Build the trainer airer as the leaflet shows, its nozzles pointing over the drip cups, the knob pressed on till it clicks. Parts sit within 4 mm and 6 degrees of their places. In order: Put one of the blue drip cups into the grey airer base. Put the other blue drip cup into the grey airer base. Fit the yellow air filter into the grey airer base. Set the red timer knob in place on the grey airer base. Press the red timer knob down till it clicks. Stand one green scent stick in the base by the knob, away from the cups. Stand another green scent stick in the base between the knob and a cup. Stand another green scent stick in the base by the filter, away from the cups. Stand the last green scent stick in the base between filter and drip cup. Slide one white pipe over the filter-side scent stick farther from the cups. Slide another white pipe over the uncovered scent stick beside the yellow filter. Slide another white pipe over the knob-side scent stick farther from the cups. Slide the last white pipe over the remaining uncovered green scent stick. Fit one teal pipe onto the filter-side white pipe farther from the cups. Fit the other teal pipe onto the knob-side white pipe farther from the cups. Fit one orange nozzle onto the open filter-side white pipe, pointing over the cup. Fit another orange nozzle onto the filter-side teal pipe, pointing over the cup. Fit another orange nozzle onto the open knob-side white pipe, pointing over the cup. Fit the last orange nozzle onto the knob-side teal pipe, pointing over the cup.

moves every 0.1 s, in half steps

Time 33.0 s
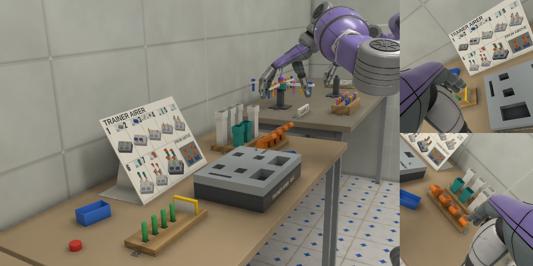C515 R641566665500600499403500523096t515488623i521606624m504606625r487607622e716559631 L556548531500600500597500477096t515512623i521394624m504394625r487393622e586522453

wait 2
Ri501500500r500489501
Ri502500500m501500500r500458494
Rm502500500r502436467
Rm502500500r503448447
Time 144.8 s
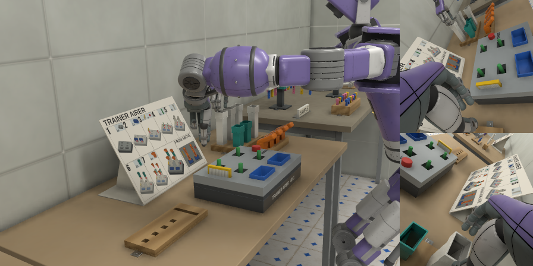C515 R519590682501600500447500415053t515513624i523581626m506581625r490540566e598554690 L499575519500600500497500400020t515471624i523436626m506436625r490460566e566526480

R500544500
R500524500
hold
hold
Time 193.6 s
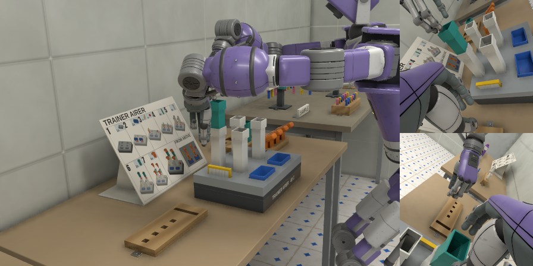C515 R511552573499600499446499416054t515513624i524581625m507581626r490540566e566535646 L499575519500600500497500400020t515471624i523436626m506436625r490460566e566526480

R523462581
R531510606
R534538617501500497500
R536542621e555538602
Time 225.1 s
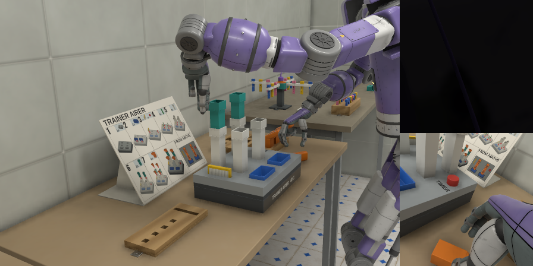C515 R585615626497595468400500509044t515517625i523576626m506576625r490540566e669555684 L499553519500600500497500400020t515471624i523436626m506436625r490460566e565519492

R502524520455498504500
R500534515467500502500
R500538508482500502500
R499528503
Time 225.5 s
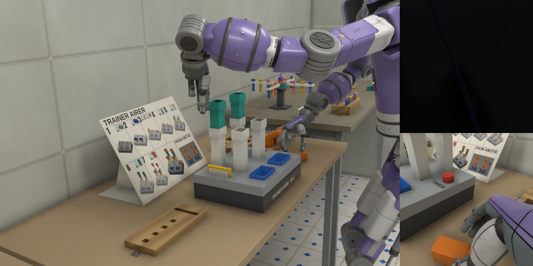C515 R585622629496587450400500508044t515517625i523576626m506576625r490540566e669550688 L499553519500600500497500400020t515471624i523436626m506436625r490460566e565519492

R500512500498500501500
hold
hold
R500510492
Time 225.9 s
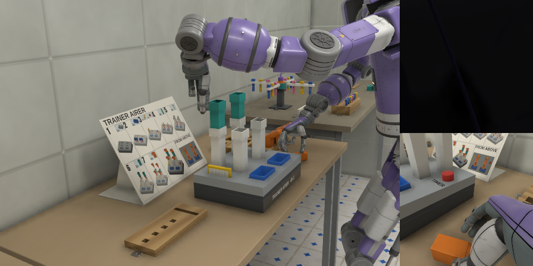C515 R585623628496586450400500509044t515517625i523576626m506576625r490540566e669550688 L499553519500600500497500400020t515471624i523436626m506436625r490460566e565519492

R498522486499500503500
R498526482
R499526484
R500522485
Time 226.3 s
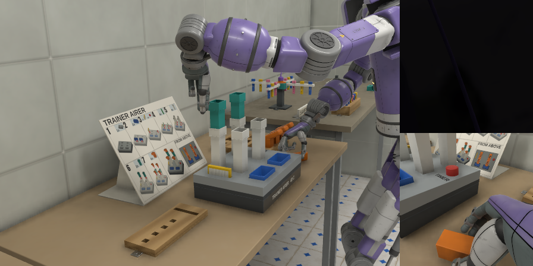C515 R585628625495586449400499508044t515517625i523576626m506576625r490540566e669555684 L499553519500600500497500400020t515471624i523436626m506436625r490460566e565519492

R499518490
R499510496
R499504498
hold
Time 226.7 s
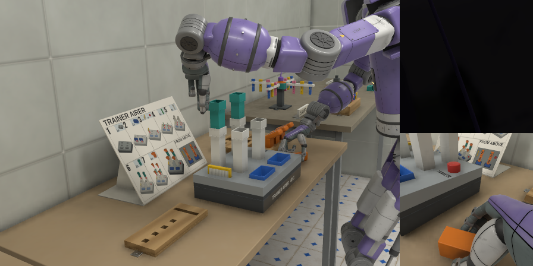C515 R585630624495586449400499508044t515517625i523576626m506576625r490540566e669556683 L499553519500600500497500400020t515471624i523436626m506436625r490460566e565519492

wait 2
Rt500505500i500494500m500495500
hold
Rt500505500i500493500m500495500
R500502500t500505500i500493500m500495500
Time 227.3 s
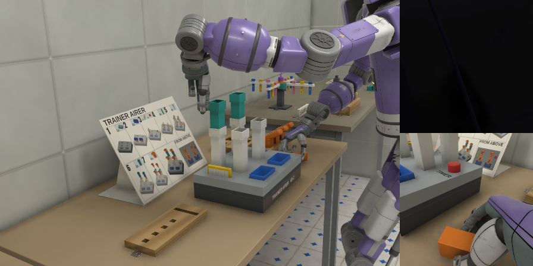C515 R585630624495586450400499508034t515522625i523570626m506572625r490540566e669557682 L499553519500600500497500400020t515471624i523436626m506436625r490460566e565519492

Ri500493500m500495500
Rt499501500i500496500m500495500
Rt499500500i500499499m500495500
Rt500506499i500494499m500498499
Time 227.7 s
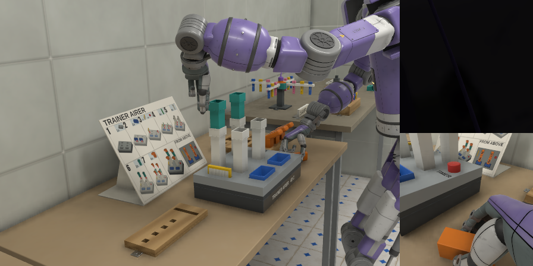C515 R585630624495586450400499508030t515522625i524567626m506567626r490540566e669557682 L499553519500600500497500400020t515471624i523436626m506436625r490460566e565519492

Rt501518496i499489497m500494497r500500498
Rt502528491i498485495m499489495r500500497
R500490500502500499500t503531490i497484495m499487495
R503468501506498500500i497483495r500500497
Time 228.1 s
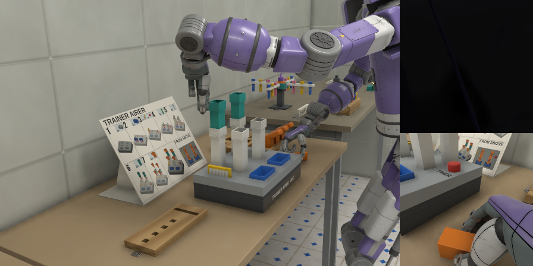C515 R585629624495586450400499509026t515524624i524565626m506566625r490540563e669556683 L499553519500600500497500400020t515471624i523436626m506436625r490460566e565519492

R505454503519498500500r500500497
R510452505535498499500t504530490
R513460507547498498500r500500497
R513470508552498498500
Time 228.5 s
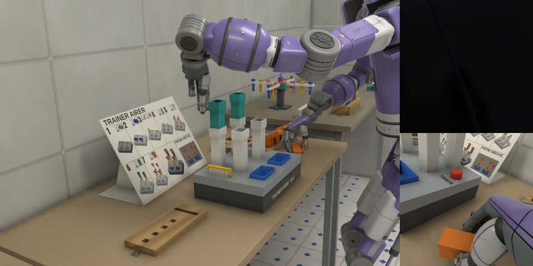C515 R587621626497595470400498507026t515524625i523565626m506566625r490540560e672556682 L499553519500600500497500400020t515471624i523436626m506436625r490460566e565519492

R515482508554498500500
R516488510556498499500i498483494r500501498e497534465
R516492510556498497500
R516496510556498497500
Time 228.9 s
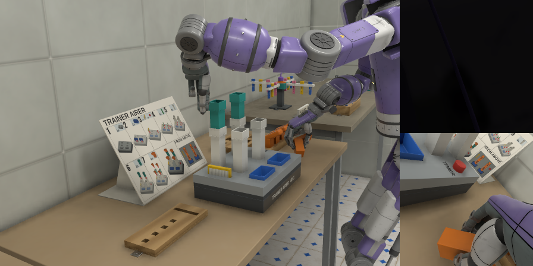C515 R590618629498600508400497504026t515524625i523565626m506566625r490541557e672563675 L499553519500600500497500400020t515471624i523436626m506436625r490460566e565520492

R515498508554498498500r500501499
R517502507556498497500
R516502510556498497500
R515502508554496498500r499501499
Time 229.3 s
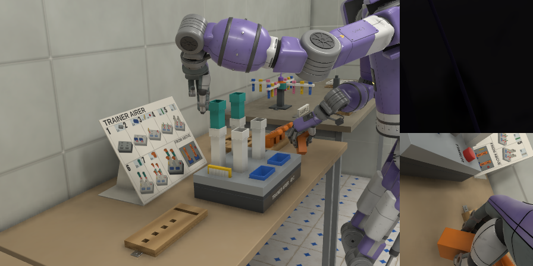C515 R593617632499589545400498502026t515524625i523565626m506566625r490542556e671570664 L499553519500600500497500400020t515471624i523436626m506436625r490460566e565520492

R516504510554496498500e489522464
R516508510556498497500e482520468
R515510508552498498500e469516480
R513514508547498498500e464514486
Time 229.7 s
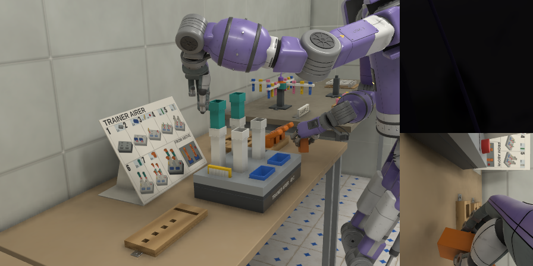C515 R596618635499566575400499499026t515524625i523565626m506566625r489543556e668574658 L499553519500600500497500400020t515471624i523436626m506436625r490460566e565519492

R511524509539498498500e469512489
R506534506525500499500e483510486
R505534503512500498500e492506488
hold
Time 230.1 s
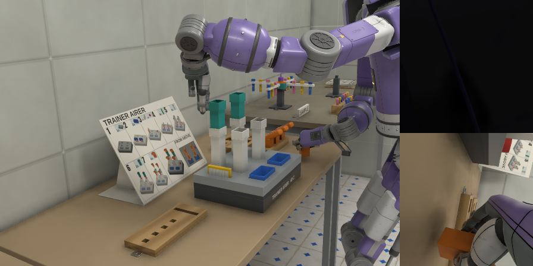C515 R598623637498549587400500498026t515524625i523565626m506566625r489543556e663576656 L499553519500600500497500400020t515471624i523436626m506436625r490460566e565520492

R500506500500500500500
hold
R500500500
R499502498498500501500
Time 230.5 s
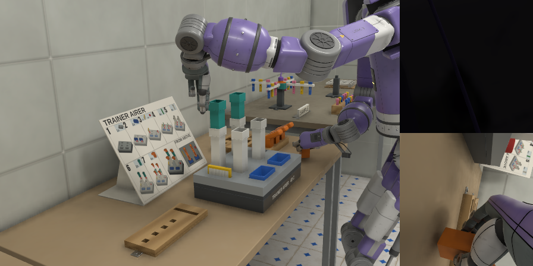C515 R598624637498549587400500498026t515524625i523565626m506566625r489543556e663576655 L499553519500600500497500400020t515471624i523436626m506436625r490460566e565520492

R499510498494498502500
R497516499492498502500
R498514501
R500510500
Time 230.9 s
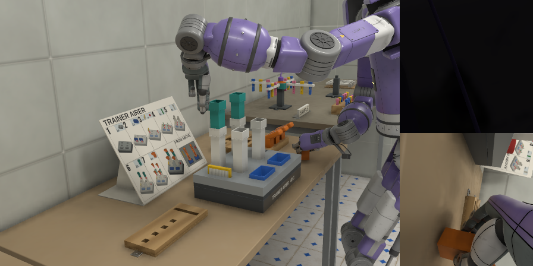C515 R598626637497552585400499497026t515524625i523565626m506566625r489543556e663576656 L499553519500600500497500400020t515471624i523436626m506436625r490460566e565520492

R500504500
hold
hold
Re491500505
Re480498510
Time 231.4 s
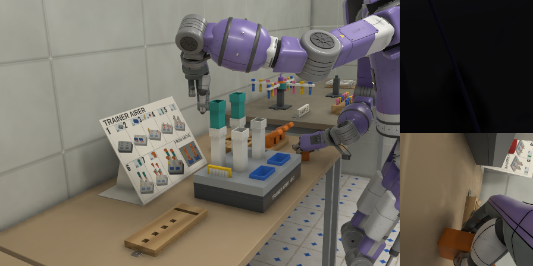C515 R598627637497552585400499497026t515524625i523565626m506566625r489543556e663576656 L499553519500600500497500400020t515471624i523436626m506436625r490460566e565520492

Re471498515
Rt502517496i499491498m500493498
Rt500502500i500499500m500499500
R502500499500500500500t500499500i500501500m500501500
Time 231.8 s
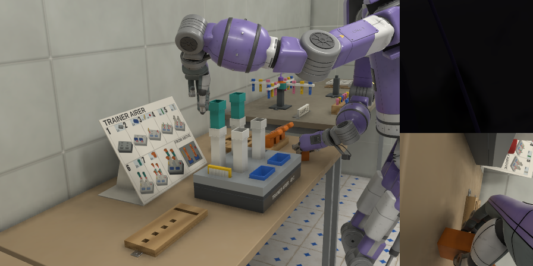C515 R598627637497552585400498497028t515523625i523566626m506566625r489543556e659575658 L499553519500600500497500400020t515471624i523436626m506436625r490460566e565520492

Rt500499500i500501500m500501500
R500500500t500499500i500502500m500502500
Rt500498500i500503500m500503500
Rt500494499i500510499m500508499r500499503
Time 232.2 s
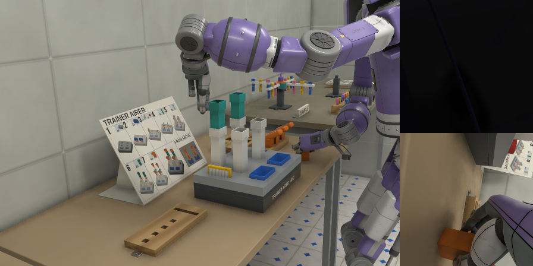C515 R598627637497552585400498497033t515521625i523569626m506569625r489543556e659575658 L499553519500600500497500400020t515471624i523436626m506436625r490460566e565520492

Rt500494499m500508500r501498506
Rt500497499r501498508
Ri500502500r501498506
Rt500501500r500499504
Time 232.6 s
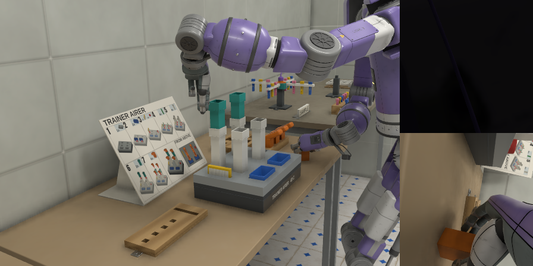C515 R598627637497552585400498497045t515517624i523577626m506576625r490540564e659575658 L499553519500600500497500400020t515471624i523436626m506436625r490460566e565520492

Rr500500503
Rm501500500
hold
R501496496
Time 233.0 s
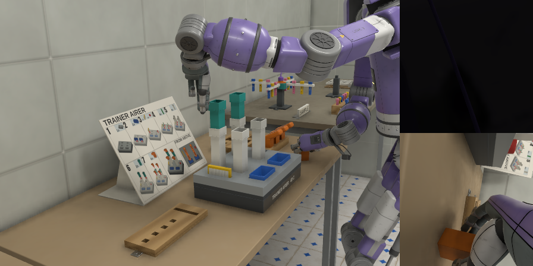C515 R598627637497552585400498497045t515517624i523577626m507576625r490540566e659575658 L499553519500600500497500400020t515471624i523436626m506436625r490460566e565520492

R502490485
R502484472
R501480464
R500470466e481506487
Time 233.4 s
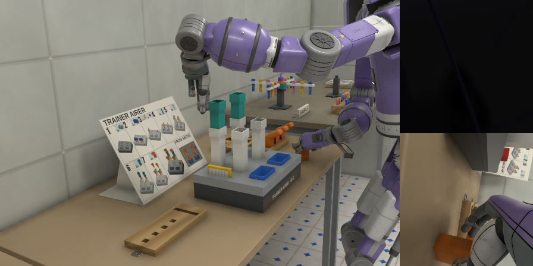C515 R598623631497552585400498497045t515517624i523577626m507576625r490540566e659576655 L499553519500600500497500400020t515471624i523436626m506436625r490460566e565520492

R500456475e469502501
R500448485e464498511
R500450494e471498513
R500458500e482498510
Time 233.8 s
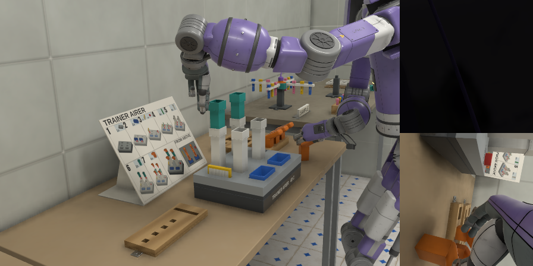C515 R598613629497552585400498497045t515517624i523577626m507576625r490540566e653576656 L499553519500600500497500400020t515471624i523436626m506436625r490460566e565520492

R501478502e493498504
hold
R500500500
hold
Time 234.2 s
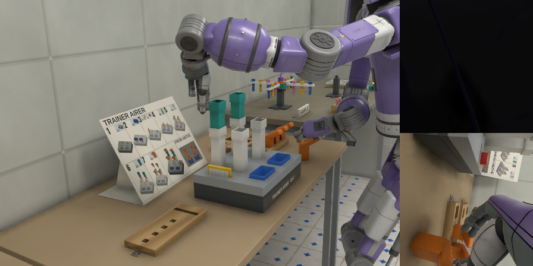C515 R598611629497552585400498497045t515517624i523577626m507576625r490540566e652576657 L499553519500600500497500400020t515471624i523436626m506436625r490460566e565519492

R498498501497498499500
R497496503494490495500
R492492509491482490500
R486488515484472484500e521476552
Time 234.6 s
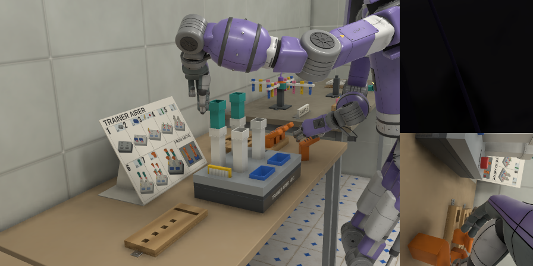C515 R597610630492557582401503488045t515517624i523577626m507576625r490540566e653574661 L499553519500600500497500400020t515471624i523436626m506436625r490460566e565519492

R481484519481464479500e521464567
R481482519478460477500e508450579
R481480519478458477500e494438588
R483482520478458476500e490430589
